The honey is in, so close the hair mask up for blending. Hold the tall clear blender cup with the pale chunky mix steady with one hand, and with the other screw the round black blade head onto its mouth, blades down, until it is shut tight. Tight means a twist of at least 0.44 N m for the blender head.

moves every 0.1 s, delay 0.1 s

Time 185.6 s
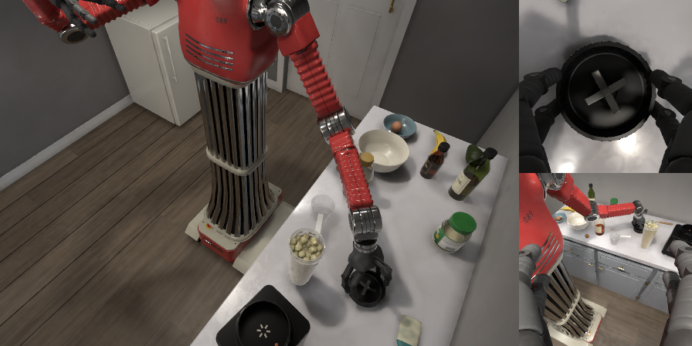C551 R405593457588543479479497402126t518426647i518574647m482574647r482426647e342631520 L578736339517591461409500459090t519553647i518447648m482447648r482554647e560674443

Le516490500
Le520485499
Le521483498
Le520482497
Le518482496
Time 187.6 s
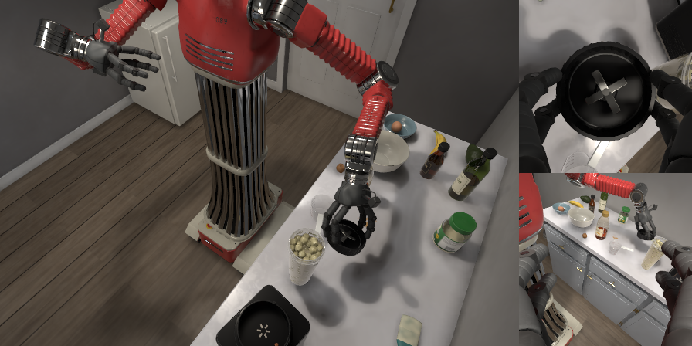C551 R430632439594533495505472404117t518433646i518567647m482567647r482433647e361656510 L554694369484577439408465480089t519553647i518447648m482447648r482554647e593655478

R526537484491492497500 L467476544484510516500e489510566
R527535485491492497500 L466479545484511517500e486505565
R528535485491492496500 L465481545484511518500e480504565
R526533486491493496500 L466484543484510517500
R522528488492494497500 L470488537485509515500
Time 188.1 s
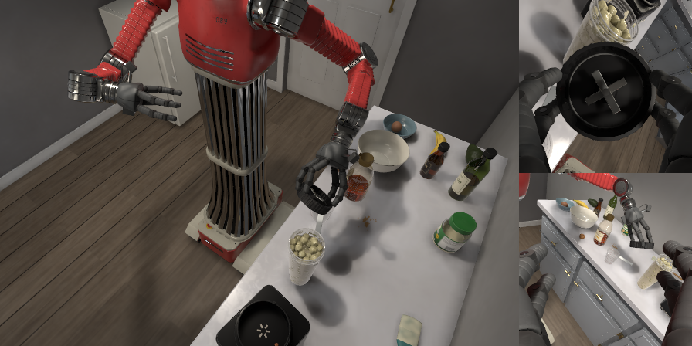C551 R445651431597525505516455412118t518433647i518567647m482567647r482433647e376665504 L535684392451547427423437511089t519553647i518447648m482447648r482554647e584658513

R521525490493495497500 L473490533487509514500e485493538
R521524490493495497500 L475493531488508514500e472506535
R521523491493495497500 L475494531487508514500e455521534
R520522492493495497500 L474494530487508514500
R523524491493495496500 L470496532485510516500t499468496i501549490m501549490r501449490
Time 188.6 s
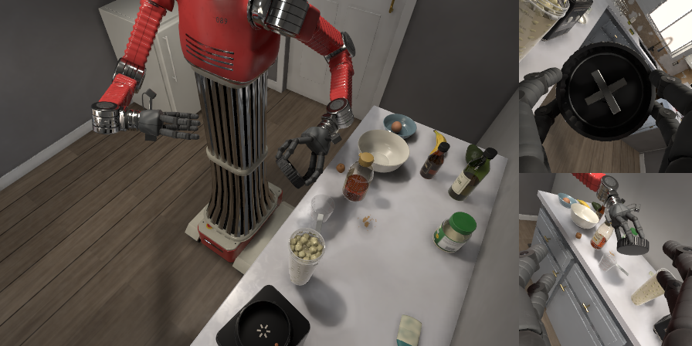C551 R455663427597521511521444420118t518433647i518567647m482567647r482433647e387668499 L522680408434518427442427535089t519553647i518447648m482447648r482554647e566662532

R528527490492494495500 L465498536483512518500i501549490m501549490r501449490
R531527491491494495500 L465500535482512519500i501549490m501549490r501449490
R533525493490494495500 L466503532482512520500i501549490m501549490r501450490e458518500
R531520496491494495500 L470506525484511518500i501549490m501549490r501450490e479514492
R527513499493495496500 L477507516487509514500i501549490m501549490r501450490e491513487
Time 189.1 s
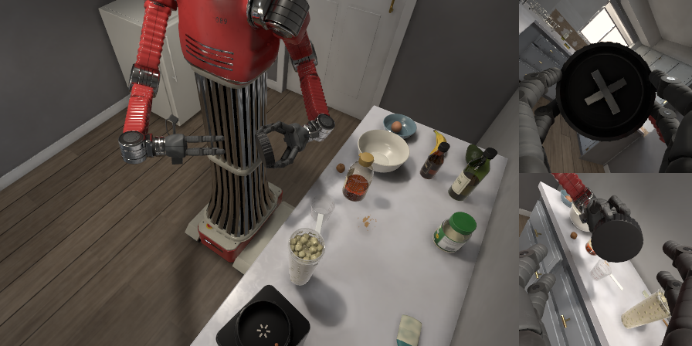C551 R471677423597513521523429433118t518433647i518567647m482567647r482433647e403668492 L504680426422472444478429567089t519552647i518447648m482447647r482554647e540673537

R520507500495497498500 L485507509490507510500i501549490m501549490r501450491
R512503501497499499500e504498497 L491506504494505506500i501549490m501549490r501450491
R506501502e499499498 L495503501i501549490m501549490r501450490
L498500501499501501500i501549490m501549490r501450490
R501499501500500500500 Li501549490m501549490r501450490
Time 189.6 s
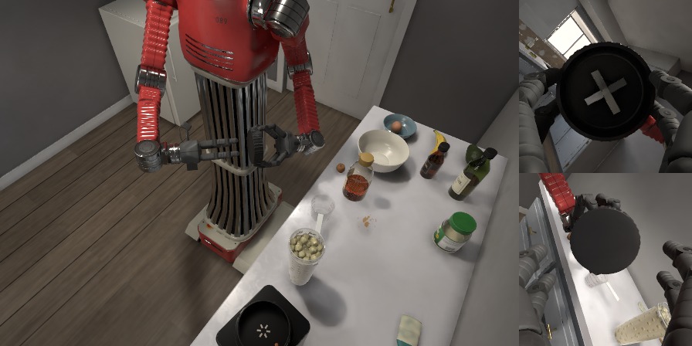C551 R478680423597511523523425438118t518433647i518567647m482567647r482433647e406667490 L499683428422458453490435575089t519552647i518447648m482447647r482554647e538677532

L500499500i501549490m501549490r501450491
Li502549490m502549490r502450491
R505499501 Li502549490m502549490r502450490
R512500503e499499499 Li502549490m502549490r502450490
R521501506 Li502549490m502549490r502450490
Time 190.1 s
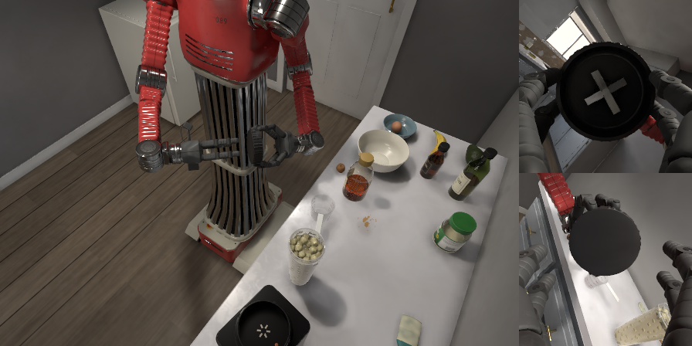C551 R480680423597511523523425438118t518433647i518567647m482567647r482433647e406667490 L499683428422458453490435575089t519552647i518447648m482447647r482554647e538677532

R527502508e502501500 Li502549490m502549490r502450491
R522502506e498498498 Li502549490m502549490r502450491
R509500503499500500500e493495496 Li502549490m502549490r502450490
Re491495496 Li502549490m502549490r502450490
R502499501t500503500i500498500m500498500r500502500e493494496 Li502549490m502549490r502450490
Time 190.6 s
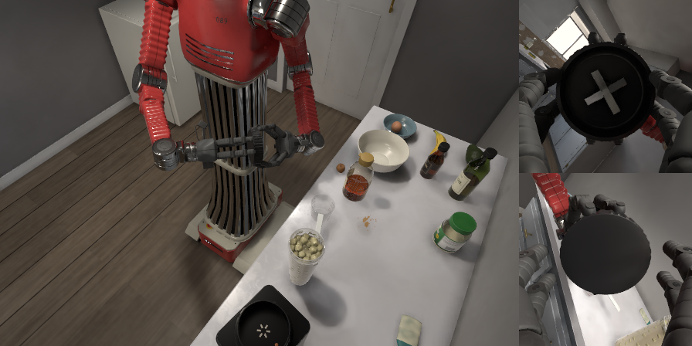C551 R489681426597511523524425439118t518433647i518567647m482567647r482433647e405665489 L499683428422458453490435575089t519552647i518447648m482447647r482554647e538677532

R512501503t500503501i500497501m500497501r500503501e499497497 Li502549490m502549490r502450491
R519501505t500512502i500484503m500484503r500516503 Li502549490m502549490r502450491
R516501505t500501500i500499500m500499500r500501500 Li502549490m502549490r502450490
R509500503t500503501i500495501m500495501r500506501 Li502549490m502549490r502450490
Rt500494499i500507498m500506498r500493498 Li502549490m502549490r502450490
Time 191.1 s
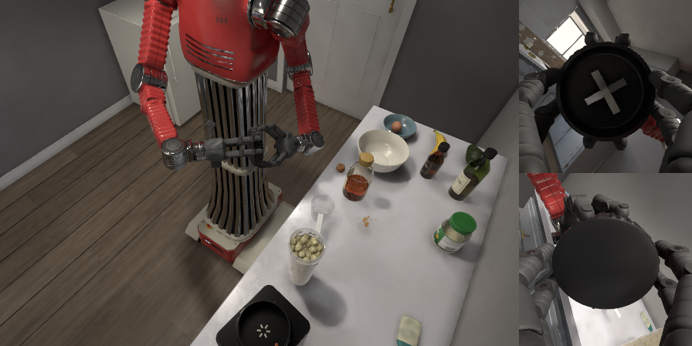C551 R496682427597511523523425438104t518439648i518559648m482559648r482441648e406665489 L499683428422458453490435575089t519552647i518447648m482447647r482554647e538677532

Rt500501500i500498500m500498500r500502500 Li502549490m502549490r502450491
Rt500499498i500504498m500504498r500495498 Li502549490m502549490r502450491
Rt500504499i500500499m500500499r500500499 Li502549490m502549490r502450490
Rt500506499i500497499m500497499r500503499 Li502549490m502549490r502450490
Rt500509500i500492500m500492500r500508500 Li502549490m502549490r502450490
Rt500510500i500490500m500490500r500510500 Li502549490m502549490r502450491
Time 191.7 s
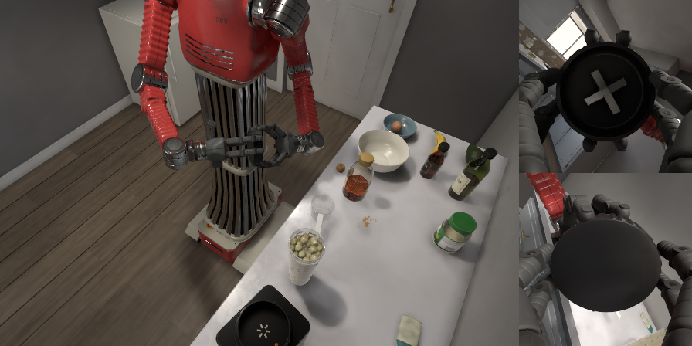C551 R495682427597511523523425438095t518445646i518556647m482557647r482444647e406665489 L499683428422458453490435575089t519552647i518447648m482447647r482554647e538677532

Rt500504501i500490500m500501500r500510500 Li502549490m502549490r502450491
Rt500505501i500488501m500486501r500511501 Li502549490m502549490r502450490
Rt500519501i500469499m500465499r500530499 Li502549490m502549490r502450490
Rt500533497i500451492m500448491r500548492 Li502549490m502549490r502450491
Rt500534496i500451491m500449490r500550491 Li502549490m502549490r502450491
Ri500452491 Li502549490m502549490r502450491
Li502549490m502549490r502450490
Li502549490m502549490r502450490
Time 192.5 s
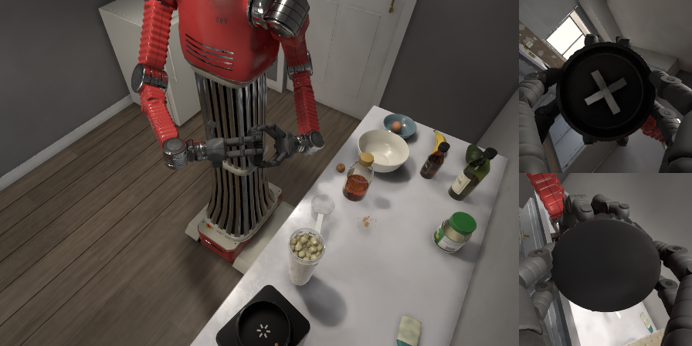C551 R496682427597511523523425438089t519447647i518552647m482554647r482447647e406665489 L499683428422458453490435575089t519553647i518447648m482447647r482554647e538677532

Li502549490m502549490r502450491
Li502549490m502549490r502450491
Li502549490m502549490r502450491
Li502549490m502549490r502450490
Li502549490m502549490r502450490
Li502549490m502549490r502450491
Li502549490m502549490r502450491
R501498501 Li502549490m502549490r502450490
Li502549490m502549490r502450490
Li502549490m502549490r502450490
Li502549490m502549491r502450491
Li502549490m502549491r502450491
Lt499479499i502533497m502533497r502466497
Lt500495501i500508501m500508501r500492501
Lt500501500i500499500m500499500r500501500
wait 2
Lt500499500i500500501m500500501r500500501
Lt500503500i500497500m500497500r500503500
Ri501452491m501449491r501549491 Lt500509500i500491500m500492500r500508500
Ri501452491m501449491r501549491 Lt499513499i500488499m500488499r500511499
Ri501452491m501449491r501549491 Lt499508499i500491499m500491499r500508499
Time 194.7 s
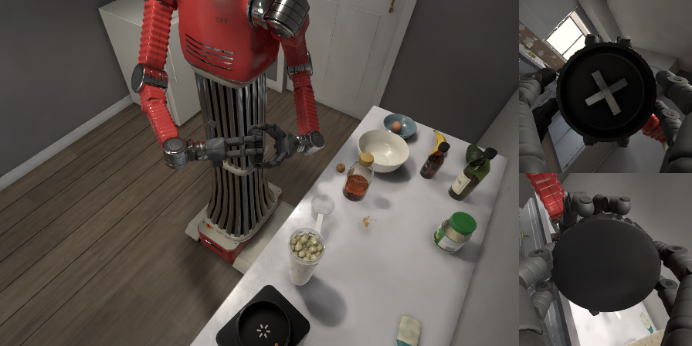C551 R496682427597511523523425438089t519447647i518552647m482554647r482447647e406665489 L499683428422458453490435575111t519564647i518437648m482437648r482565647e538677532

Rt499532496i501452491m501449490r501549491 Li500497499m500496499r500503499
Ri501452491m501449490r501549491 Lt500499500m500500499r500499500
Ri501452491m501449491r501549491 Li500501499m500501500
Ri501452491m501449491r501550491
Ri501452491m501449491r501550491
Ri502452491m502449491r502549491
R499498500i502452491m502449491r502549491 L502499501
R497498500i502452491m502449491r502550491 L506500502
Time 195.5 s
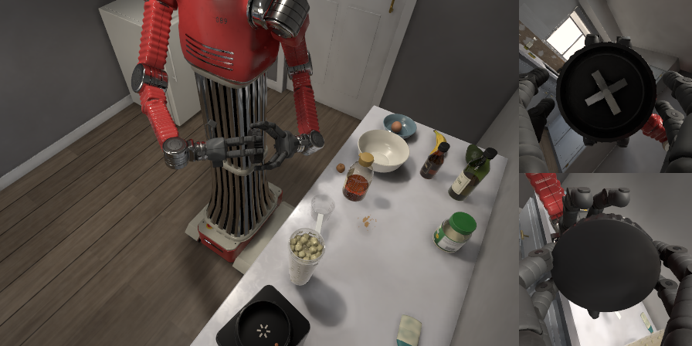C551 R496682427597511523523425438089t519447647i518552647m482554647r482447647e406665489 L500683428422458453490435575116t518566646i518434646m482434647r482567647e538677532

R493497499i502452491m502449491r502550491 L514500502
R486493498i502452491m502449491r502550491 L525501502
R479488498494499502500i502452491m502449491r502550491 L534501499500499499500
R472479499481496506500i502452491m502449491r502550491 L538499491500494498500
R470472501469493509500i502452491m502449491r502550491e464481496 L536498484499488496500
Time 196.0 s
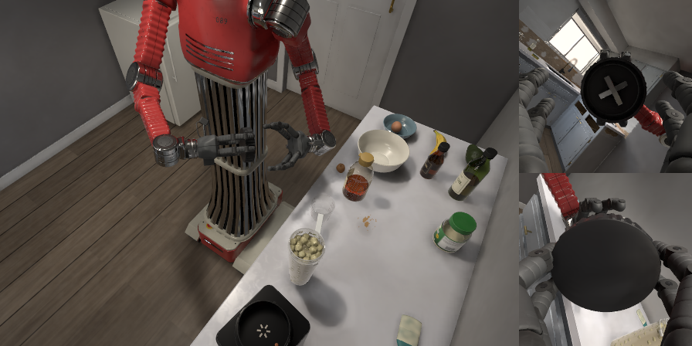C551 R486677427595519523528418450089t519447647i518552647m482554647r482447647e398663489 L514684427423459450486435575116t518566646i518434646m482434647r482567647e544676531

R472470502465491511500i502452491m502449491r502550491e465477495 L527497480498484494500
R476471503466489511500i502452491m502449491r502550491e471475494 L519496477499481492500
R479471504466486511500i502452491m502449491r502550491e476472492 L514496475499480491500
R481473505467484511500i502452491m502449491r502550491 L510496474500480491500e490500504
R482474504468482512500i502452491m502449491r502550491 L507497474501479490500e498497505
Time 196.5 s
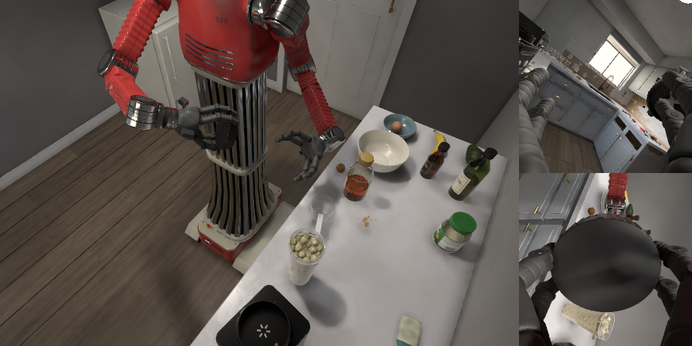C551 R472661428581556520551418524089t519447647i518552647m482554647r482447647e383649485 L526682411441470425449442563116t518566646i518434646m482434647r482567647e539677531

R483474505469480513500i502452491m502449491r502550491 L505497474501479489500e496498504
R484475505472478512500i502452491m502449491r502550491 L503498474501481488500e496500501
R484476504473476512500i502452491m502449491r502550491 L501499473502481487500e497501499
R485478504475475513500i502452491m502449491r502550491 L499500473504481487500e497503497
R485480504477474514500i502452491m502449491r502550491 L498501473504481487500e496505494
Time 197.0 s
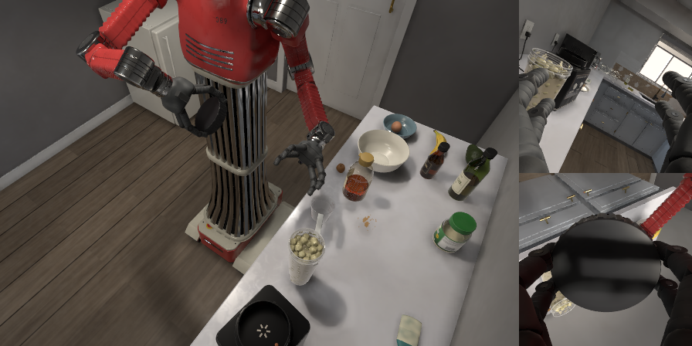C551 R462650430556582513542458581089t519447647i518552647m482554647r482447647e377631480 L527683396467484407417457537116t518566646i518434646m482434647r482566647e538677531

R485481504479472515500i502452491m502449491r502550491 L498503473505481486500
R485483504481471515500i502452491m502449491r502550491 L497505474506482485500t500498500i500503500m500502500r500498500
R485486502483470515500i502452491m502449491r502549491 L496506475507483485500t500495500i500506500m500504500r500496500
R485489501485469516500i503452491m503449491r503549491e501469495 L496509476508483486500m500504500r500496500
R484494501488468516500i503452491m503449491r503549491e500462496 L497514478509484485500t500497500m500504500r500496500
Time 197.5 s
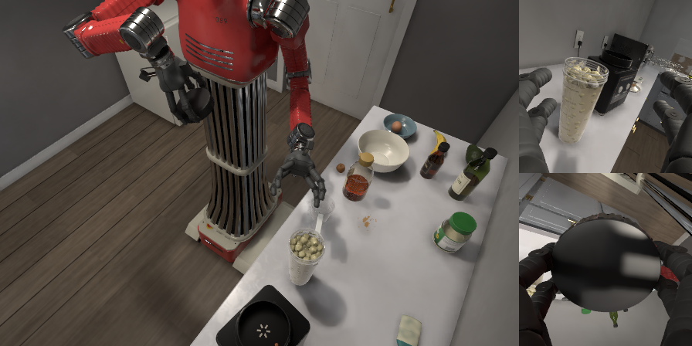C551 R453644431526596506500493600089t519447647i518552647m482554647r482447647e377614476 L526687382495499400403478505107t518562647i518439646m482438647r482563647e539682523

R483498500490469516500i503452491m503449491r503550491e499465498 L496517481509485486500t500500501i500504501e508511473
R484503498493474514500i503452491m503449491r503550491e499471500 L496520487508487488500t500491502i500517502m500516502r500485502e495510478
R487507497495480511500i503452491m503449491r503549491e500481500 L497519492507491491500t500501500i500499500m500501500r500499500e487508486
R490508497497487507500t498532497i503452491m503449491r503549491e500492500 L499516496505494494500t500501499m500497499e487506493
R494505499499493504500i503452491m503449491r503549491 L500510499503497497500i500492499e491503497
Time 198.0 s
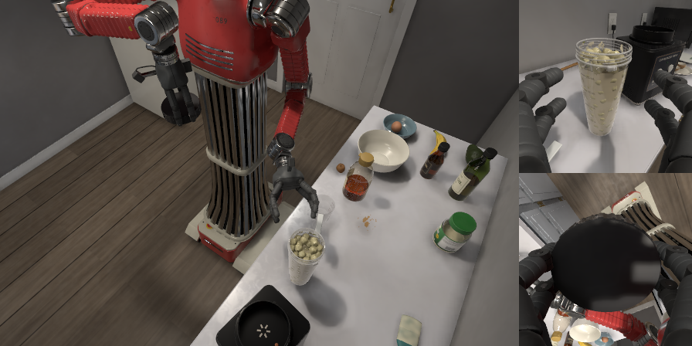C551 R444647430501600500456500590089t519447647i518552647m482554647r482447647e377601476 L525698375517512402402500483102t518560647i518442647m482442647r482558647e536687513

R498502500i503452491m503449491r503549491 L500504500e496501499
Ri503452491m503449491r503549491 Li500499500
Ri503452491m503449491r503549491
Ri503452491m503449491r503549491
Ri503452491m503449491r503549491 L501500499t500496500i500502500m500503500r500499500
Ri503452491m503449491r503549491 L502504494t500495500i500504500m500505500r500496500
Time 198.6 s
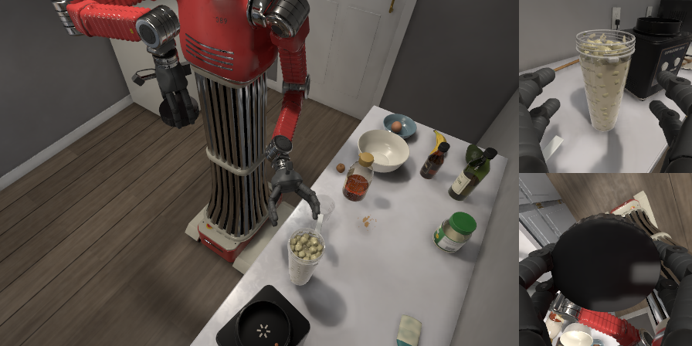C551 R444648430500600500455500589089t519447647i518552647m482554647r482447647e377601476 L525699375517512402402500483103t518559647i518441647m482441646r482559647e535688512

Ri503452491m503449491r503549491 L503508488501499500500i500504500
Ri503452491m503449491r503549491 L504515479503499501500t500499500m500503500
Ri503452491m503449491r503550491 L505520473504500501500t500490501i500515501m500516501r500485501
Ri503452491m503449491r503550491 L506523471505500501500t500501500i500501500m500501500r500499500
Ri503452491m503449491r503549491 L506523473506500501500t500502500m500497500
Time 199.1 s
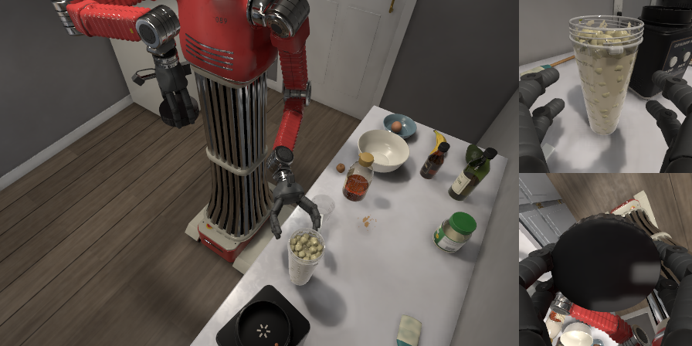C551 R444648430500600500455500589089t519447647i518552647m482554647r482447647e377601476 L527709363518518403402500482084t518551647i518451647m482452647r482549648e537691500

Ri503452491m503449491r503549491 L506524474505500501500
Ri503452491m503449491r503550491 L505524476504500501500t500499499i500502499m500501499r500498499
Ri503452491m503449491r503550491 L504522481503500501500t500495500m500504500
Ri503452491m503449491r503550491 L503517487t500497500i500501500m500501500r500499500
Ri503452491m503449491r503550491 L502511493t500489500i500512500m500513500r500488500
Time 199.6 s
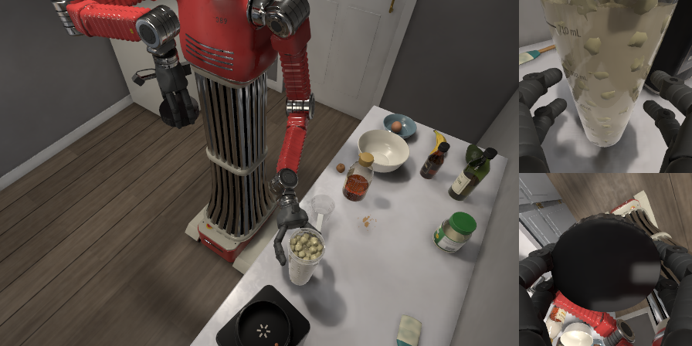C551 R444648430500600500455500589089t519447647i518552647m482554647r482447647e377601476 L530721352518524405402500482087t518552647i518449646m482449647r482551646e536693487

Ri503452491m503449491r503550491 L501506497t500499500i500501500m500501500r500499500
Ri503452491m503449491r503550491 L500502499m500498500
Ri503452491m503449491r503550491 Lm500495500
Ri503452491m503449491r503550491 Lt500501500i500501500m500501500r500499500
Ri503452491m503449491r503550491 Lt500497500i500506500m500506500r500494500
